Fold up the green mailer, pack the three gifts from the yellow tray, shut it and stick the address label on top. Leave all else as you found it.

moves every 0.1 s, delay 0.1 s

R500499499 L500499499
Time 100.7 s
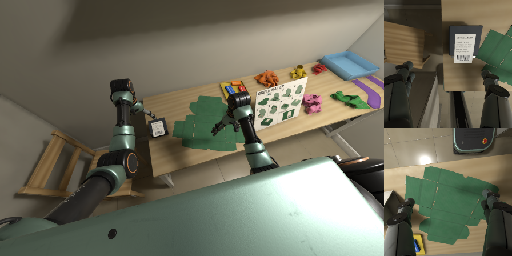C558 R548658345500600500403500476126t500425646i512574647m488574647e569626273 L427653358500600500597500523126t500575645i512426647m488426647e439607280

B500498495
B500493481
B499487463
B499482448
B499479439
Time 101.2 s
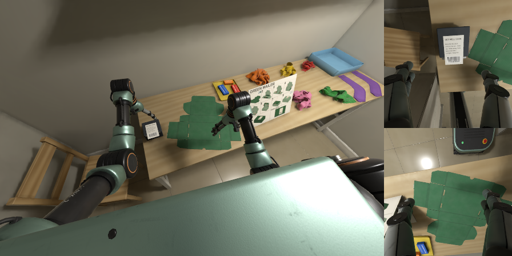C558 R548658345500600500403500476126t500425646i512574647m488574647e570626273 L427653358500600500597500523126t500575645i512426647m488426647e441607280

B499477437
B498479440
B499483450
B499489466
B500495485
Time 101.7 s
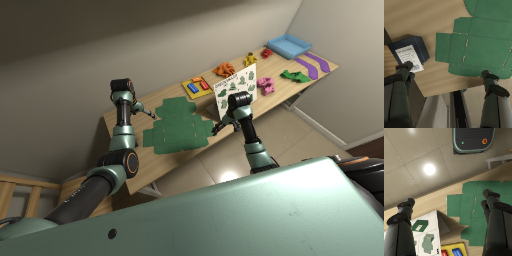C558 R547659345499600500403499476126t500425646i512574647m488574647e567626272 L426652358499600500597501523126t500575645i512426647m488426647e438607280

hold
hold
hold
hold
hold
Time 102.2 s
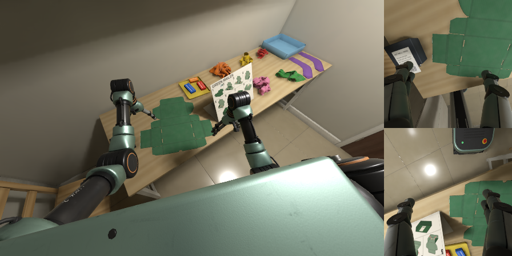C558 R548658345500600500403500476126t500425646i512574647m488574647e569626273 L427653358500600500597500523126t500575645i512426647m488426647e440607280

hold
hold
hold
R483496497500500506500t500503500i500497500m500497500 L502498498501509498500t500497500i500504500m500504500
R468492495499501513500t500505500i500495500m500495500 L505497498503519496500t500495500i500505500m500505500
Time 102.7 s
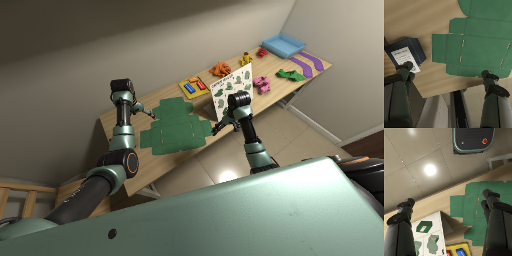C558 R547658345499600500403499476126t500425646i512574647m488574647e569626273 L427653358500600500598500522126t500575645i512426647m488426647e440607280

R457488494498501518500 L507497498504526495500t500495500i500505500m500505500
R451485493497501521500t500504500i500496500m500496500 L508497500504529495500t500496500i500504500m500504500
R450482493496501521500t500504500i500496500m500496500 L509497501505530495500t500496500i500505500m500505500
R451479492495501522500i500496500m500496500 L509497501506531495500i500504500m500504500
R452475491495501522500t500503500i500496500m500496500 L509497500506531496500t500497500i500504500m500504500
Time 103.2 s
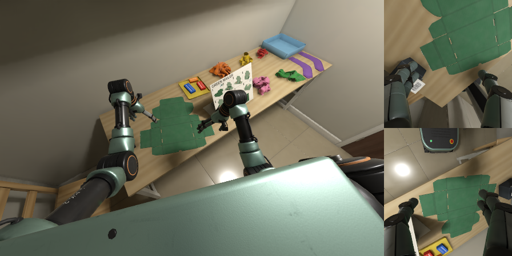C558 R519650342461592494410461480115t500433646i512565647m488565647e561627274 L432651358512599506593491465114t500567646i512436647m488436647e439609278

R456473490494500521500t500503500i500496500m500496500 L509496500507530496500t500497500i500504500m500504500
R462474490494499518500i500496500m500496500 L509496500508531496500t500497500i500504500m500504500
R471477491495499515500t500503500i500496500m500496500 L508496501508530496500t500497500i500504500m500504500
R483486494497500509500t500503500i500496500m500496500 L509496501509530497500t500497500i500504500m500504500
R495495497t500503500i500496500m500496500 L509495501510530497500t500497500i500504500m500504500
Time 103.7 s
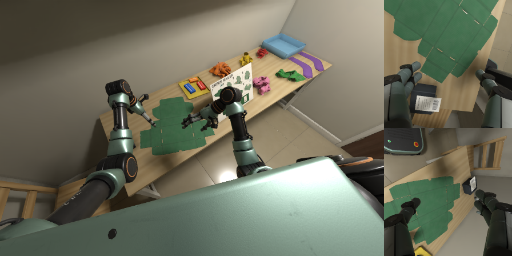C558 R501638337437576486426435484104t500438646i512559647m488559647e556627275 L437650359523597510559494419103t500562646i512441647m488441647e439610277

Rt500503500i500496500m500496500 L510494500511530497500t500497500i500504500m500504500
Rt500503500i500496500m500496500 L509494500511530497500t500497500i500504500m500504500
Rt500503500i500496500m500496500 L509495499511530497500t500497500i500504500m500504500
Rt500503500i500496500m500496500 L509494500512529498500t500496500i500504500m500504500
Rt500503500i500496500m500496500 L509493500513529498500i500504500m500504500
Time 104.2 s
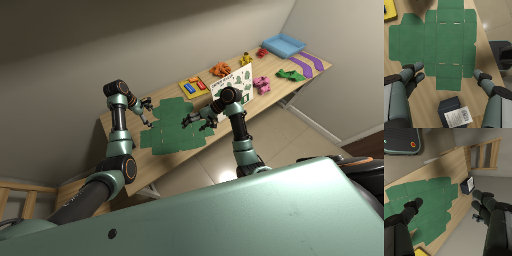C558 R501638337436576486426435484094t500442646i512553647m488553647e556627275 L443647360534593514507512401093t500557646i512447647m488447647e438611276

Rt500504500i500496500m500496500 L509493499514528498500t500496500i500505500m500505500
Rt500504500i500496500m500496500 L508494499514528499500t500496500i500505500m500505500
Rt500504500i500496500m500496500 L508493499515528499500t500496500i500505500m500505500
Rt500504500i500496500m500496500 L508492499516528499500t500496500i500505500m500505500
Rt500504500i500496500m500496500 L508492499516528499500t500496500i500505500m500505500
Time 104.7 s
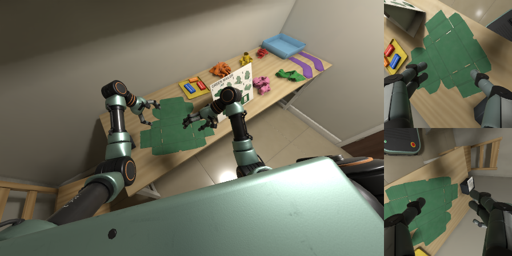C558 R501638337436576486426435484082t500448646i512548647m488548647e556627275 L447643361544588518458538417080t500552646i512454647m488454647e437612274

Rt500504500i500496500m500496500 L508492499517527499500t500496500i500505500m500505500
Rt500504500i500495500m500495500 L508492499517527499500t500496500i500505500m500505500
Ri500495500m500495500 L508492498518526500500t500496500i500505500m500505500
Rt500503500i500495500m500495500 L508491498518525500500t500496500i500505500m500505500
Rt500503500i500495500m500495500 L507492498517523500500t500496500i500505500m500505500
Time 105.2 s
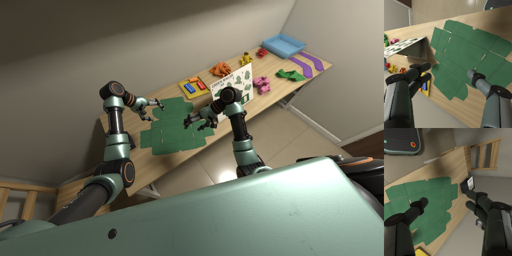C558 R501638337436576486426435484071t500453646i512541647m488541647e556627275 L452639360555581521428558463067t500546646i512461647m488461647e436613273

Rt500504500i500495500m500495500 L505493498514518500500t500496500i500505500m500505500
Ri500495500m500495500 L503495498508510500500t500496500i500505500m500505500
Rt500504500i500495500m500495500 Lt500495500i500505500m500505500
Rt500504500i500495500m500495500 Lt500495500i500505500m500505500
Rt500504500i500495500m500495500 L500499499500500500500t500495500i500505500m500505500
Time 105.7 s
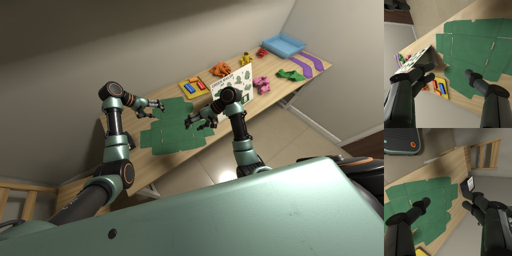C558 R501638337436576486426435484060t500458646i512535647m488535647e556627275 L454638360558578521423562483055t500540646i512467647m488467647e436614273

Rt500505500i500495500m500495500 Lt500495500i500505500m500505500
Rt500505500i500495500m500495500 L500499499t500495500i500505500m500505500
R500499498t500505500i500494500m500494500 Lt500495500i500505500m500505500
R500498498t500506500i500494500m500494500 L500498498t500494500i500505500m500505500
Rt500506500i500494500m500494500 Lt500494500i500505500m500505500
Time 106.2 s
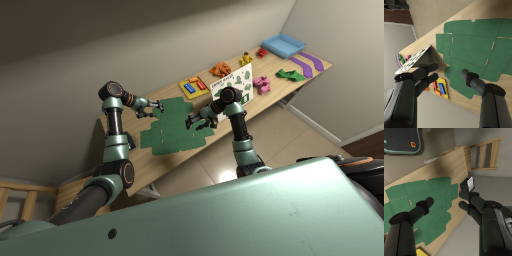C558 R501637337436576486426435485044t500466646i512526647m488526647e556627275 L454637360558579521423562483039t500532646i512475647m488475647e436613273

Rt500506500i500494500m500494500 Lt500494500i500505500m500505500
Rt500506500i500494500m500494500 Lt500494500i500505500m500505500
Rt500506500i500494500m500494500 Lt500494500i500505500m500505500
Rt500506500i500494500m500494500 Lt500494500i500506500m500506500
Rt500506500i500494500m500494500 Lt500494500i500506500m500506500
